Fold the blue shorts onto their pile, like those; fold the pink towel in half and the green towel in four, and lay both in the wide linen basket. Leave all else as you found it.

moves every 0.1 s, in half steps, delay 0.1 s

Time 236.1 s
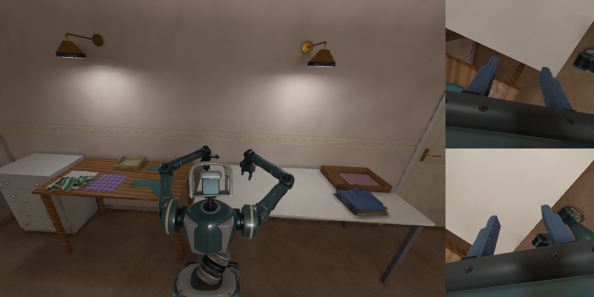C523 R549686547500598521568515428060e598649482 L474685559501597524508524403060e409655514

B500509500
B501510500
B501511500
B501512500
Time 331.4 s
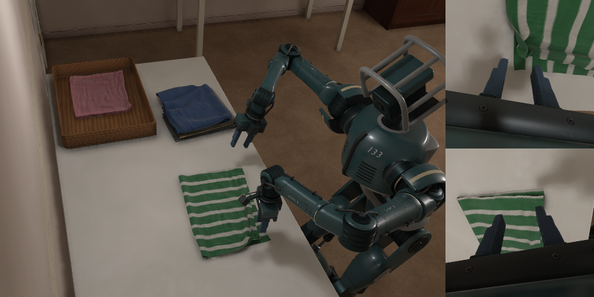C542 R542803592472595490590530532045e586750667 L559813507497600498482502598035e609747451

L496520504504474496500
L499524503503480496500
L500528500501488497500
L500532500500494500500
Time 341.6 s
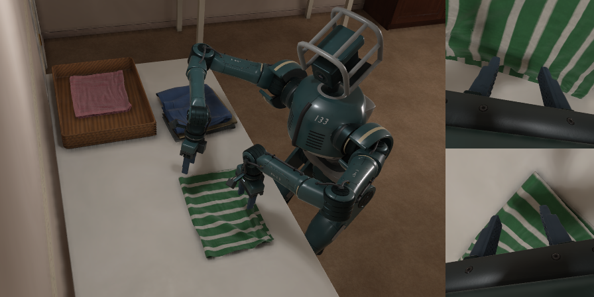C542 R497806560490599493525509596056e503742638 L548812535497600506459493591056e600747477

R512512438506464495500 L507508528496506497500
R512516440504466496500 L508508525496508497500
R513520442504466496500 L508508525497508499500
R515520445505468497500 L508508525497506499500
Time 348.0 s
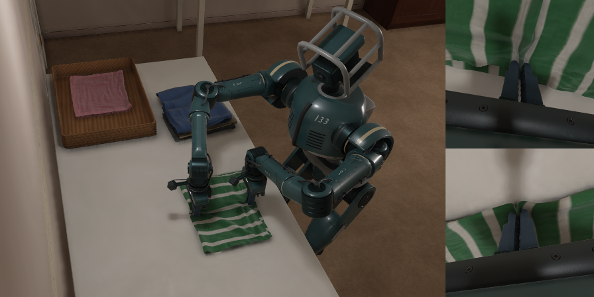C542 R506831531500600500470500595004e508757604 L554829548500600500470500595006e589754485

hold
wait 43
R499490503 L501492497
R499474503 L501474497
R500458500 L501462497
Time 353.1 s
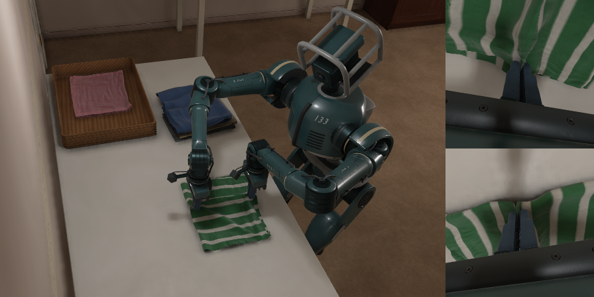C542 R506821532500600500470500595004e508752606 L554820548500600500469500595004e591748484

R501444502 L500446500e507472501
R501440502 L500442500e509470500
R500438500 L500438500e511470499
R500436500 L500434500e510468502
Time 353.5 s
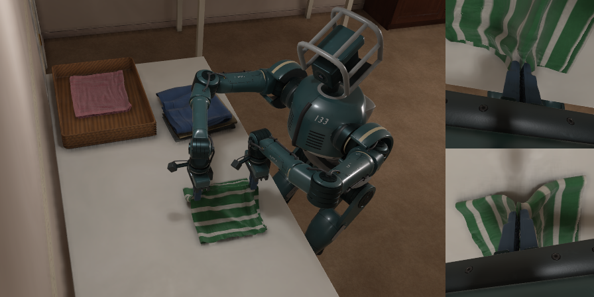C542 R506807532500600500470500595004e508744607 L554806548500600500469500595004e593741484

R501438502 L502436499500502500500e511466504
R498440501500502500500 L499440498500504500500
R498444501498506501500 L499446498500506500500
R496450504499512503500 L499450494498510501500
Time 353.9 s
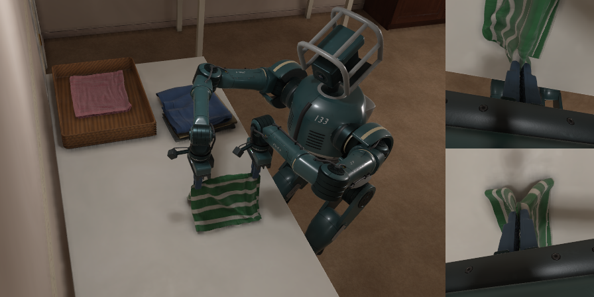C542 R506794532500600500471500596004e509738607 L554793547499600500471500596004e595734484

R494454510497514504500 L497452490497514504500
R490456512497516504500 L496456487497516504500
R489458514497516504500 L495458485497516504500
R487462518497518504500 L494462483496516504500
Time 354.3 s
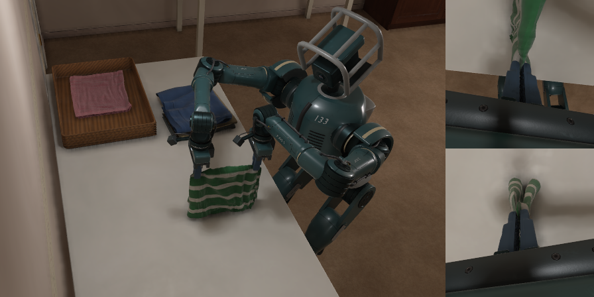C542 R504784534497600498481501598004e510734610 L553783545497600498481501598004e598731484

R487466518496518504500 L493466481496518504500
R487468518496518504500 L490470480496520504500
R487472518494520505500 L490472480493520504500
R485476519492522506500e500480531 L489474479491522504500
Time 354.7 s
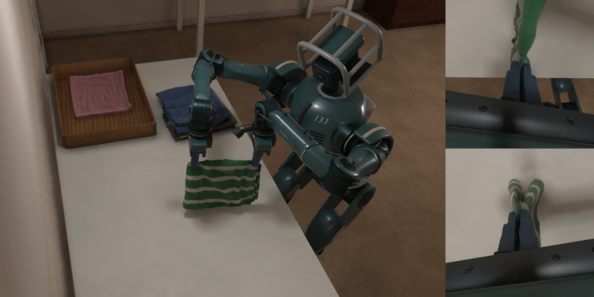C542 R501777537494600496492504600004e510731614 L552777542494600496492503600004e600730484

R484476521491524504500 L487476478490524507500
R486478521491524504500 L484478477490524507500
R486480521492524506500 L481480476490524507500
R484480521490524507500 L479482477490524507500
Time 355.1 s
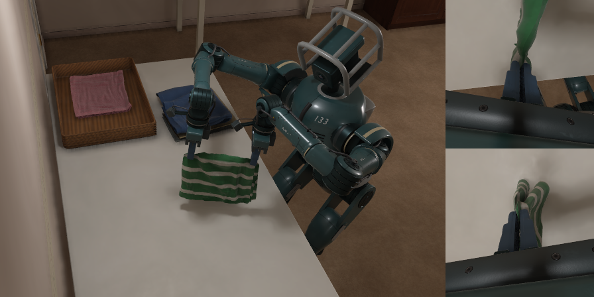C542 R498772542489599491509510599004e509727621 L549771537489599491509510599004e601728483

R486482521489524505500 L478484478492524506500
R488486521491524504500 L478484478491524504500
R490488521492524506500 L478488478489524505500e506494499
R494490519491524504500 L479490479489524505500
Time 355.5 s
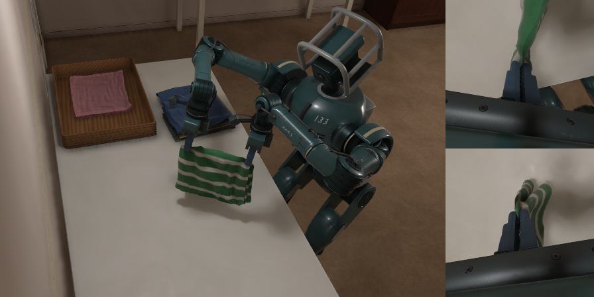C542 R495769546483598487526517595004e509725627 L544768532483598487526517595004e602728483

R496490520489522505500 L479490481489524505500
R497492517488522504500 L478492482488522504500
R499494516489522501500 L478494482488522504500
R499494516489522501500 L478494482488522504500
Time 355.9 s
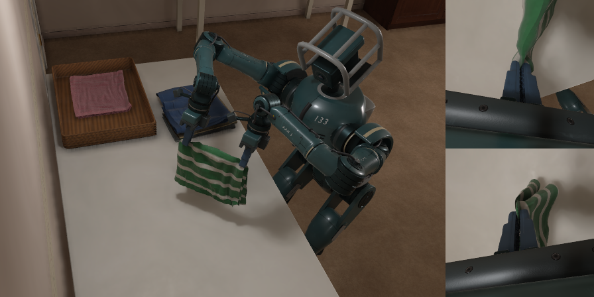C542 R494766550476596483542526587004e509724635 L539765528476596483542526587004e602728483

R499492516488522504500 L478494482488520504500
R500494513488520504500 L479494484487520502500
R500496513489518501500 L479496486489520501500
R500496513489518501500 L477496485490520503500
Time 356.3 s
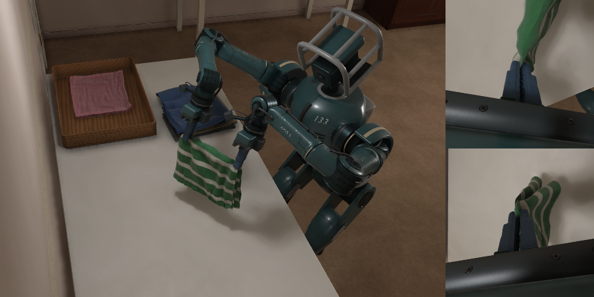C542 R494765553472594479553533578004e509724639 L535764524472594479553533578004e602728483

R500494513489518501500 L478496487490518503500
R499496512490518503500e505492520 L478496487490518503500
R499496512492518502500 L479496488490518503500
R501496511492516502500 L480496488490516503500
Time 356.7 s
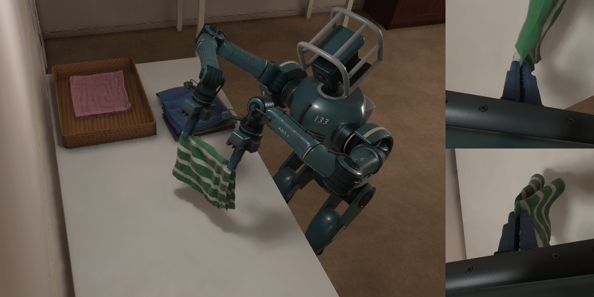C542 R494764556467591476564540566004e510723644 L529763521467591476564540566004e601728483

R501498511492516502500 L481498489490516503500
R499498512492516502500 L479498490492516502500
R500498509492514502500 L479498490492514502500
R500498509492512502500 L482498491492514502500
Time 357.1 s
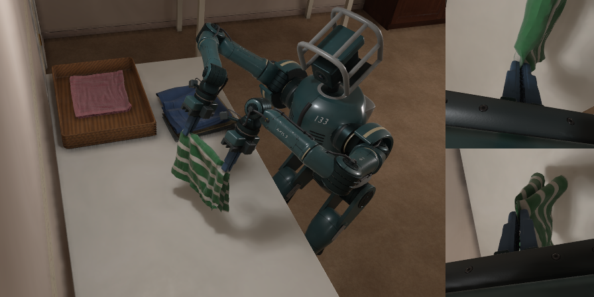C542 R494764559463590475570544556004e510723647 L525763519463589475570545556004e600729484

R502500508494512501500 L485500492494512501500
R500500504496508500500 L490500494496508500500
hold
hold
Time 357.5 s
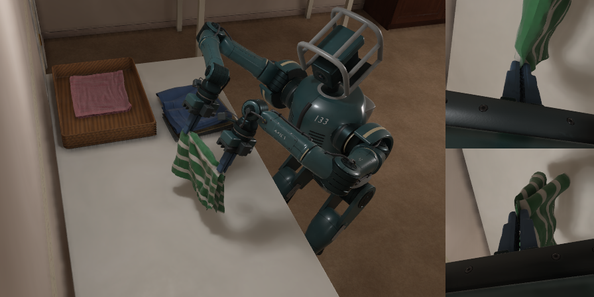C542 R494764560461588474573547549004e511723649 L523763518461588474573547549004e600729484

hold
hold
hold
hold
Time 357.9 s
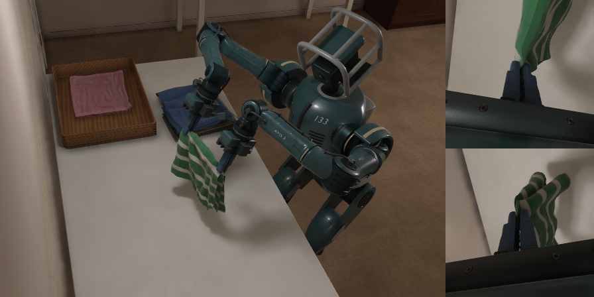C542 R494764560461588474573547549004e510723649 L523763518461588474574547549004e600729484

hold
hold
hold
hold
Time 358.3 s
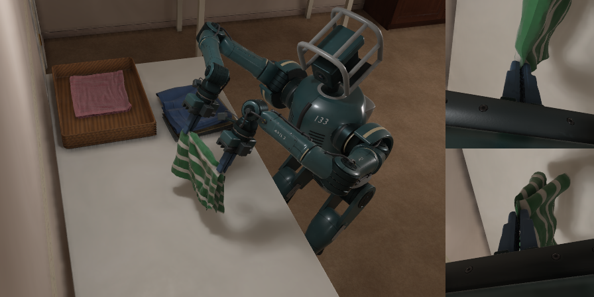C542 R494764560461588474573547549004e510723649 L523763518461588474573547549004e600729484

hold
hold
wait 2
B500498499
B500496498
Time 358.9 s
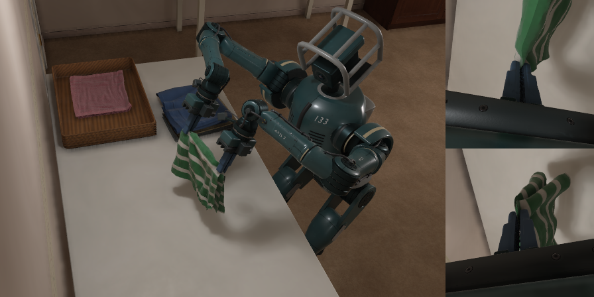C542 R494764560461588474573547549004e510723649 L523763518461588474573547549004e600729484

B500492496
B501489495
B501486493
L498500501 B501484492
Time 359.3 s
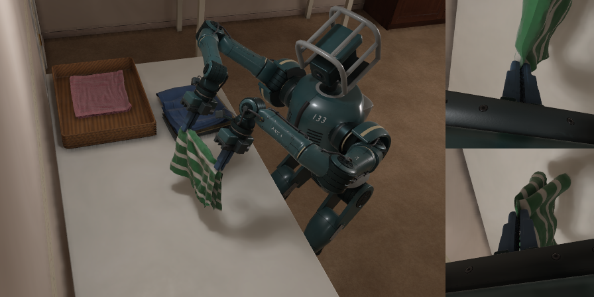C542 R492764563461588474574547548004e509723652 L520763521461588474574547548004e597729486

B501481491
B501478490
B501475488
B501473487
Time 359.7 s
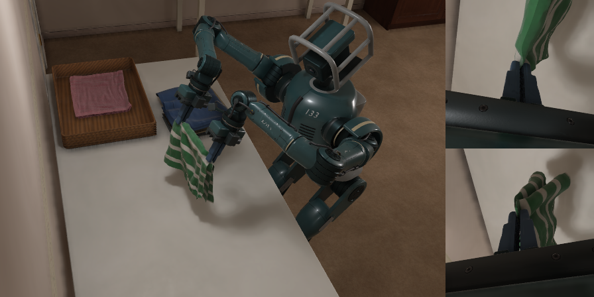C542 R486764575460588476575547546004e505723665 L512763531460588475575547546004e587729496

B501471486
B501469486
B501468485
B501466483
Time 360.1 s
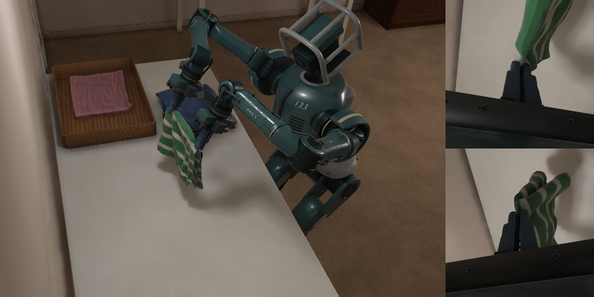C542 R478764591459588477577547543004e501723680 L502763546459588477577547543004e575729508

B501464482
B502462482
B502461482
B501461482
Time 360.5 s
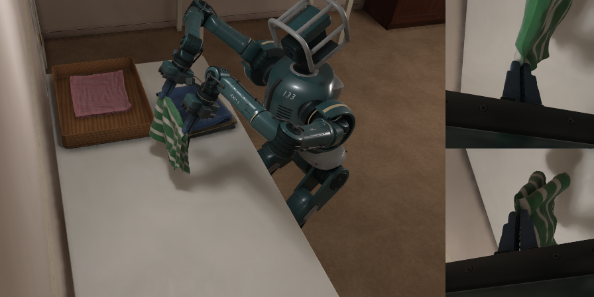C542 R470764608458588479579547539004e497723694 L492763563458588479579547539004e565729519

B501460481
B501460480
B502460480
B502459481
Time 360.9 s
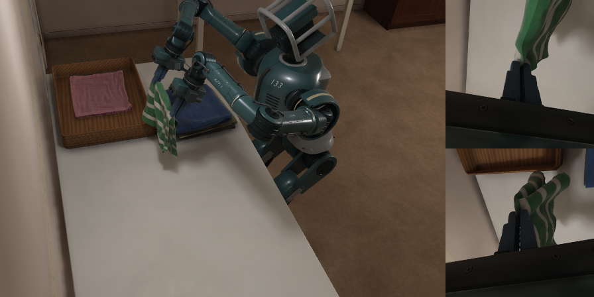C542 R461764631457588481581547535004e493723715 L481763584457588481581547535004e551729537

B502459481
B501460481
B501461481
B501461481
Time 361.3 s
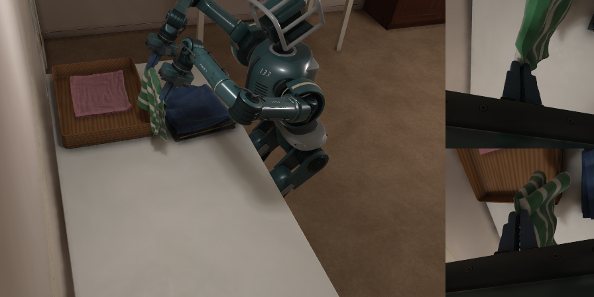C542 R453764654456588484583547530004e490723736 L470763606456588484583547530004e537729555

B501462482
B501464483
B502466484
B502468484
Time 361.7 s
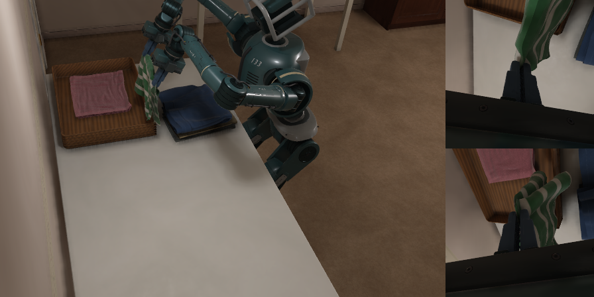C542 R447764678455588487585547525004e488723761 L461763630455588486585547525004e524729576

L500500500 B501469485
B501471486
B501473488
B501476489
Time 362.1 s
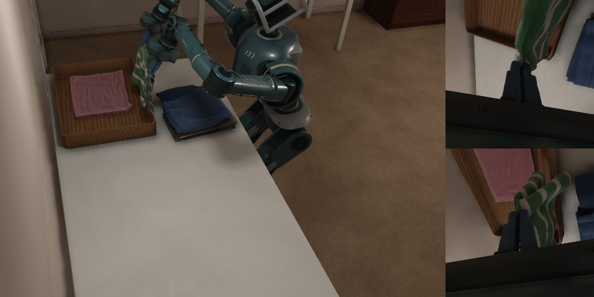C542 R443764694454588488586547522004e488723773 L456763645454588488586547522004e517729587

B501478490
B501481490
B501484492
B500487493
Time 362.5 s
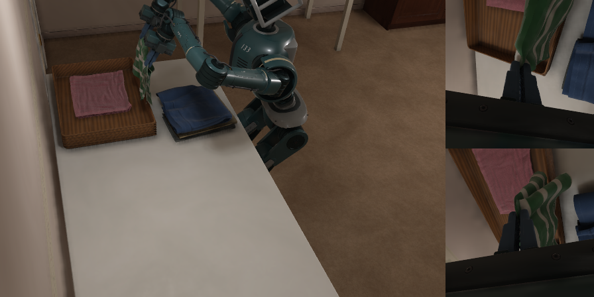C542 R441764708454588490586547519004e488723784 L452763658454588490586547519004e512729598

B500489495
B500492496
B501495498
hold
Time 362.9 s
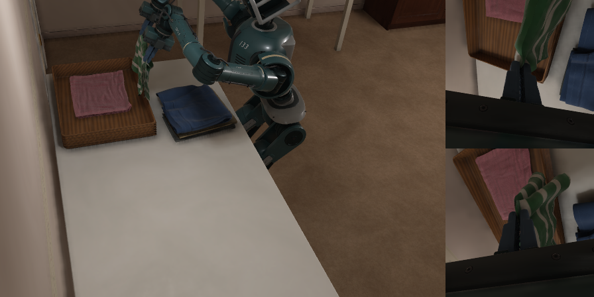C542 R440764715454588490587547518004e488723791 L450763665454588490586547517004e509729605

hold
hold
hold
hold
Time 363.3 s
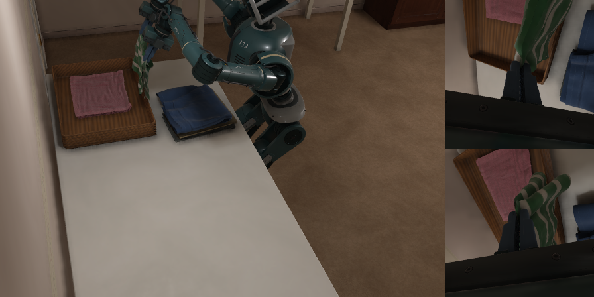C542 R440764715454588491586547518004e488723791 L450763665454588491586547517004e508729605

hold
hold
hold
hold
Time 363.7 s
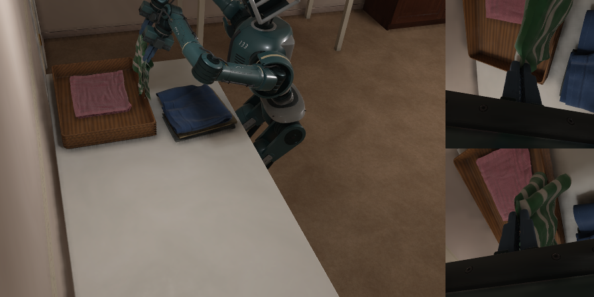C542 R440764715454588491586547518004e488723791 L450763665454588491586547517004e508729605

hold
hold
hold
hold
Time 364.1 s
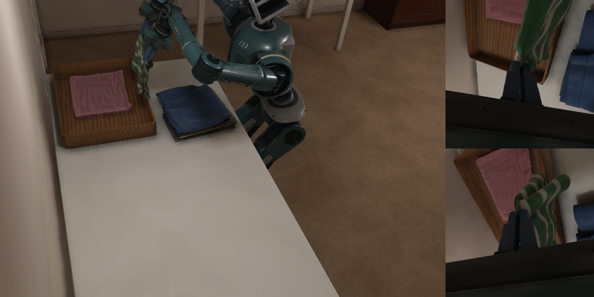C542 R440764715454588491586547518004e488723791 L450763665454588491586547517004e508729605

R489500501499500503500 L491500500499500503500
R478500500 L480500501
R471500501499498503500 L473500500499500503500
R468500498498498505500 L469500500498498505500
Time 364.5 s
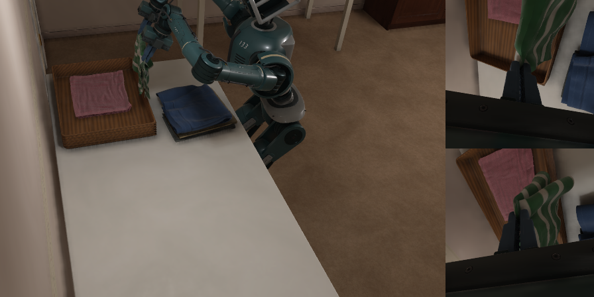C542 R437764715453588490586548517004e488724791 L448763665453588490586548518004e508729605

R462500501499498507500 L466500499497498508500
R458500501499498507500 L462500499497498508500
R454500498497498508500 L459502498499500507500
R453500499497500508500 L457502499497498508500
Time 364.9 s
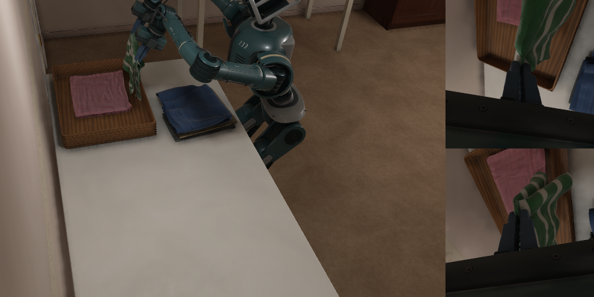C542 R428764715449585489583552519004e486726789 L439763665449585488583552518004e506730609

R450500498497500508500 L453502499497498508500
R447500497498498510500 L451502500498498510500
R445502497498496510500 L449502496498498510500
R443502497498496510500 L447502497496498511500
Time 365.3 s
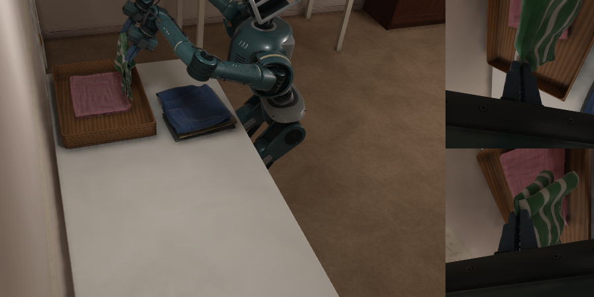C542 R419764715445582487580557518004e484727788 L431763665445582487580557519004e503732612

R441502498496498511500e491506487 L445504498496498511500e489502523
R440502497496498511500 L445506498497498513500
R442502496497498513500 L445504497497498513500
R442504496497498513500 L445504497497498513500
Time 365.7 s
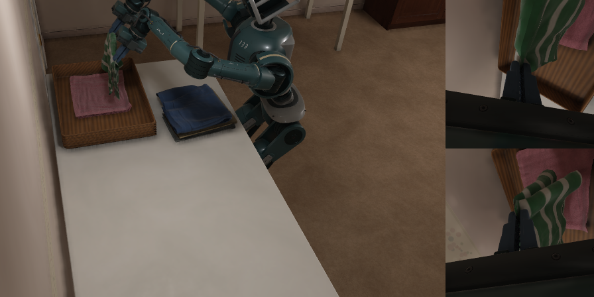C542 R406765714439578484576563519004e482729784 L419764665439578484575563519004e501733617

R440504497498498514500 L445506497497498513500
R441506494498498514500 L445508494500498513500
R442508491500500513500 L445510494500498513500
R444512490500500513500 L446512491498500514500
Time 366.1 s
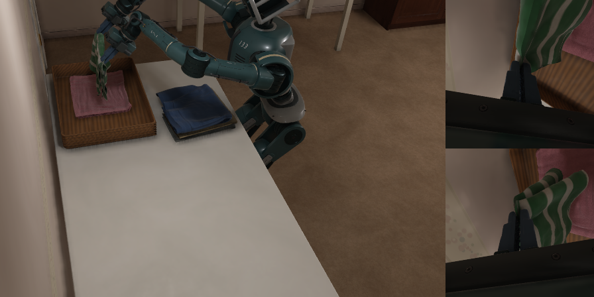C542 R394766713432572482569570519004e479732780 L407765664433572483570569519004e498736622

R445514492498498514500 L449514492498500514500
R447514493498498514500 L453514490498498514500
R451514491499500512500 L455516491498498514500
R454514489499500512500 L457516490499500512500
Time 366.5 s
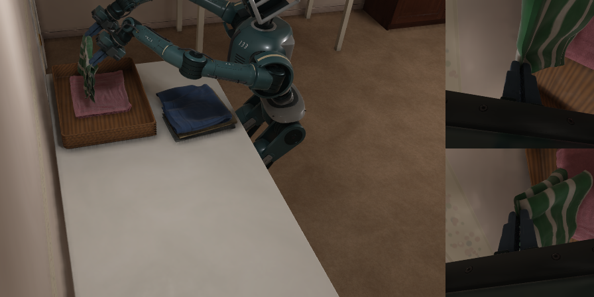C542 R381769711425564481561577520004e474737773 L395768662426564481561577519003e495742627

R457518490499500512500 L460518491501500511500e494514519
R461520493500500509500 L465520493500500509500
R465522493502500508500 L470522493500500509500
R469522491502500508500 L471524492501498506500
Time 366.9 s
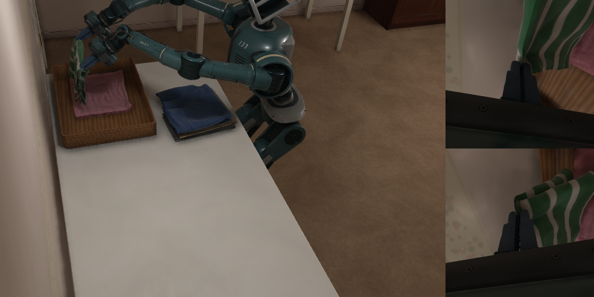C542 R373773709422559481556580519004e473741769 L388772661422559482556580519003e494744631

R471524492501500506500 L474524493501498506500
R477522494500500504500 L477522494501500506500
R479520495500500504500 L481522494501500506500
R483516493500500504500 L486518494500500504500
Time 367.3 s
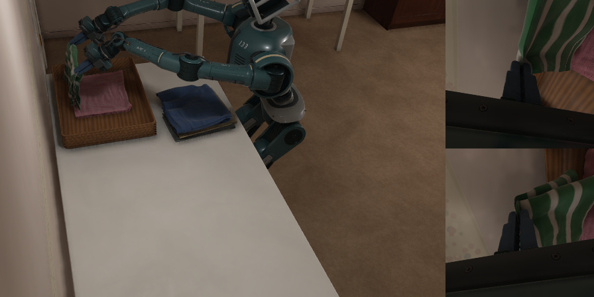C542 R367778707419556482553582520004e471745763 L382777659419556482553582520003e493749634

R490510498 L492510497
hold
hold
hold
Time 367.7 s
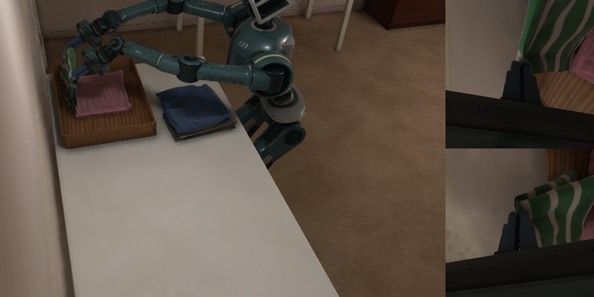C542 R364780707418555482551583520004e470747761 L380779658418555482551583520003e492751636

hold
hold
hold
hold
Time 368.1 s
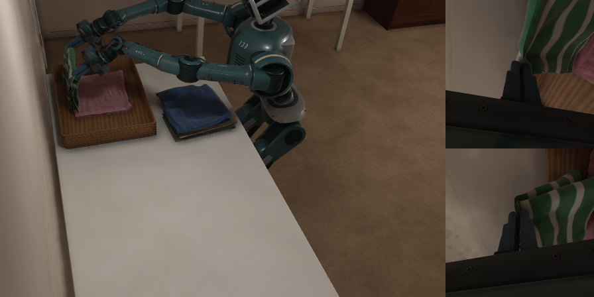C542 R364780707418555482551583520004e470747761 L380779659418555482551583520003e492751636

hold
hold
hold
hold
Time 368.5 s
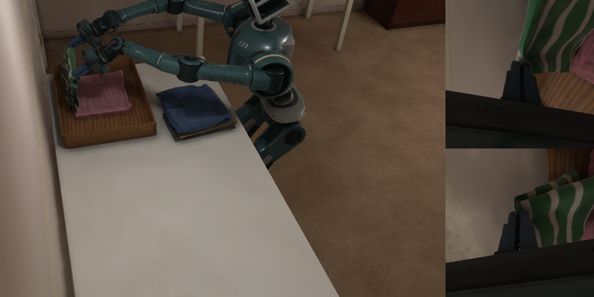C542 R364780707418555482551583520004e470747761 L380779659418555482551583520003e492751636

hold
R508506503 L508506503
R516514505501498497500 L516514505499498498500
R520518508500498496500 L519518506500498496500
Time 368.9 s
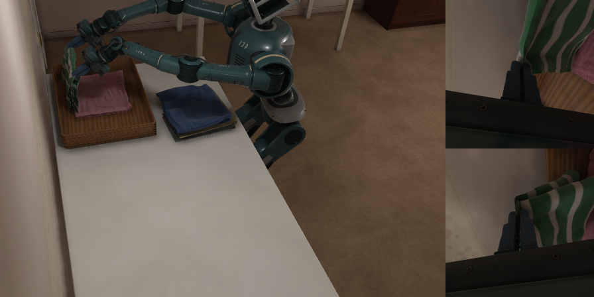C542 R366781707418555482551583520004e470747763 L381780659418555482551583520003e493751634

R520520508499500494500 L520520508501500493500
R521522507501500493500 L522520509501500493500
R524522508501500493500 L525520510499500494500
R528520511501500493500e505492524 L528520511499500494500
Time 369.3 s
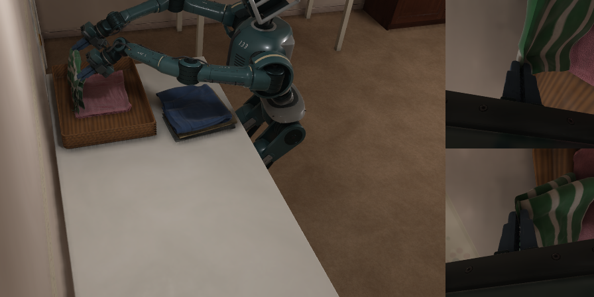C542 R369785708421558481555581521004e471747766 L385784660421558481555581521003e493751632

R528520511501498493500e505492524 L528522511501498493500
R528520511500498491500 L528520511502498490500
R529522512502500490500 L530522512502500490500
R530522512502500490500 L530520512502500490500
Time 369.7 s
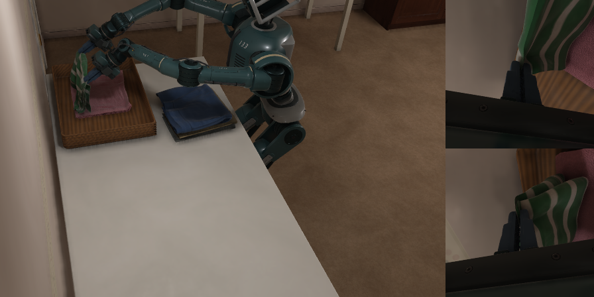C542 R376789711425563481560577521004e472746773 L392789663425564481560577522003e493751628

R532522511502500490500 L530522512502500490500
R530524512501500488500 L530524512501500488500
R530526512501498488500 L530526512501498488500e501498497
R530528510501498488500 L530528512503498487500e501498497
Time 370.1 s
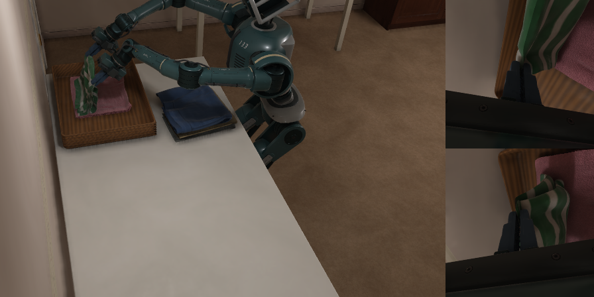C542 R383794713430569481565572522004e474746777 L398794665430569482565572522003e494752626

R530530512503500487500 L530528512503500487500
R530532510502500486500 L530530510502500486500
R528532511502500486500 L530530510500500487500
R526530512501500488500 L528532511501500488500
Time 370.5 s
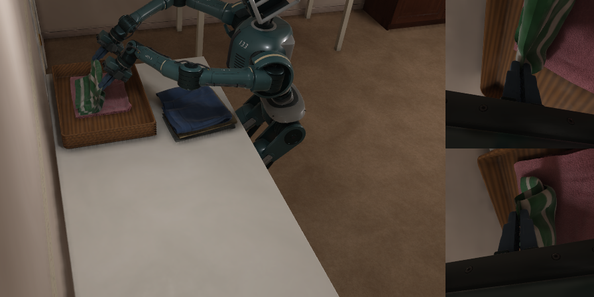C542 R389801716437575482572566524004e474747780 L405800667437576482572566524003e494753626

R527530509501498488500 L525532510503498487500
R524532508503498487500 L524532508503498487500
R521534507503500487500 L522532509503500487500
R520532508504500489500 L521532507504500489500
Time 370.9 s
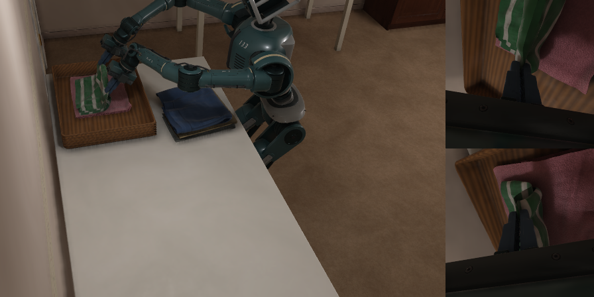C542 R394806717443580482576560525004e475748782 L409806669443580482576560525003e494755626

R519530506504500489500 L519530506504500489500
R517530507504500489500 L517530507504500489500
R516530505502500490500 L517530507504500489500
R516528505502500490500 L517528507502500490500
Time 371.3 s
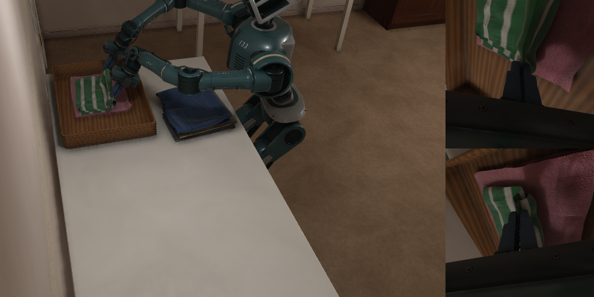C542 R398813719449585484581553526004e475750782 L413812670449585484581553526003e494758626

R516526505502500490500 L516524505502500490500
R513524504504500489500 L513524504502500490500
R512522505504500491500 L512522505503500492500e498502505
R511520504503500492500 L512520505503500492500
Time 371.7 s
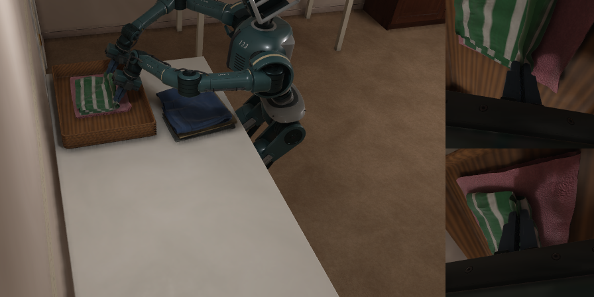C542 R401819720456589486585546527004e474752782 L417818672456589486584546527003e493760627

R511518504501500493500 L511516504503500492500
R505512502 L505512502
hold
hold
